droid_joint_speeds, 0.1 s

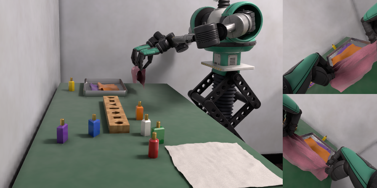R joints 16 58 -27 133 22 -64 50, 466 -191 146, 25 7 -97, 96 9 25, 0, tips 15 33 124, 21 48 125, 3 47 125, -13 47 122, -28 49 109. L joints 80 35 -95 121 20 -77 90, 474 -3 149, 27 -8 -96, -95 11 -28, 0, tips 16 -34 124, 21 -46 124, 4 -44 122, -13 -47 122, -28 -49 109. Torso joints 289. Base. Camera 777 1437 370, -21 -95 -24, -98 20 5

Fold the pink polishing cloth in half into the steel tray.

[-0.01, 0.02, 0.02, 0.00, 0.00, 0.04, -0.02, 1.00, 0.000, 0.000, 0.000, 0.000, 0.000, 0.000, 0.000, 0.000, 0.000, 0.000, 0.000, 0.000, 0.000, 0.000, 0.000, 0.00, -0.02, 0.00, -0.02, 0.00, -0.01, 0.00, 1.00, 0.000, 0.000, 0.000, 0.000, 0.000, 0.000, 0.000, 0.000, 0.000, 0.000, 0.000, 0.000, 0.000, 0.000, 0.000, -0.002, 0.000, 0.000, 0.00]
